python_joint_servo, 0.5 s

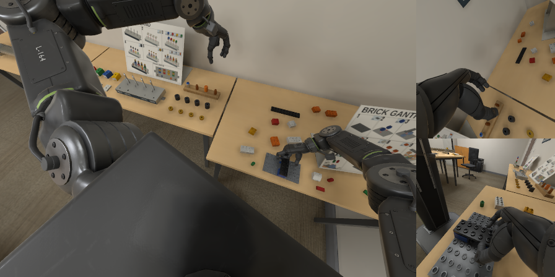R joints 75 10 -135 36 163 -80 -91, 477 -111 811, -48 -14 -87, -24 97 -2, 22, tips 13 15 91, 14 63 91, 5 38 55, -9 35 49, -18 34 44. L joints 129 73 -121 114 84 -60 33, 511 310 1125, 0 0 -100, -98 18 0, 45, tips 12 -10 104, 20 -68 105, 5 -68 105, -8 -34 55, -18 -33 50. Torso joints 766. Base. Camera 106 41 1417, 38 29 -88, 61 -79 0
right.servo_j([1.318, 0.167, -2.355, 0.630, 2.849, -1.390, -1.581])
right.gripper.move(0.022)
right.move_thumb(0.013, 0.015, 0.091)
right.move_index(0.014, 0.063, 0.091)
right.move_middle(0.005, 0.038, 0.055)
right.move_ring(-0.009, 0.035, 0.049)
right.move_little(-0.018, 0.034, 0.044)
left.servo_j([2.258, 1.272, -2.111, 1.985, 1.463, -1.042, 0.571])
left.gripper.move(0.045)
left.move_thumb(0.012, -0.010, 0.104)
left.move_index(0.020, -0.068, 0.105)
left.move_middle(0.005, -0.068, 0.105)
left.move_ring(-0.008, -0.034, 0.055)
left.move_little(-0.018, -0.033, 0.050)
torso.move(0.766)
base.move(0.000, 0.000, 0.000)

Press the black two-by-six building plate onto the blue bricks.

right.servo_j([1.322, 0.171, -2.354, 0.640, 2.848, -1.384, -1.582])
right.gripper.move(0.030)
right.move_thumb(0.012, 0.010, 0.091)
right.move_index(0.013, 0.068, 0.091)
right.move_middle(0.005, 0.037, 0.062)
right.move_ring(-0.009, 0.035, 0.054)
right.move_little(-0.018, 0.034, 0.048)
left.move_thumb(0.012, -0.011, 0.104)
left.move_little(-0.017, -0.033, 0.050)
